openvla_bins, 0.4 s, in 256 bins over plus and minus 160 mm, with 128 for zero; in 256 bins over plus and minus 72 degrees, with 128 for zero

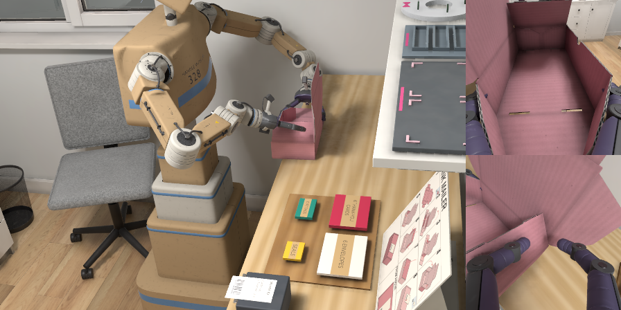R 216 -89 2031, 91 19 38, 36 13 -92, 35, tips 0 -25 145, 0 26 147. L 257 -138 2256, -22 76 -61, -96 -5 28, 126, tips 0 82 141, 0 -78 143. Base. Camera 1140, -11 -84 -53

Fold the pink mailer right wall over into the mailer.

148 154 150 155 159 155 72 128 127 128 128 128 128 128 128 129 128 128 128 254 128 128 128 128 128 128 128 128 128
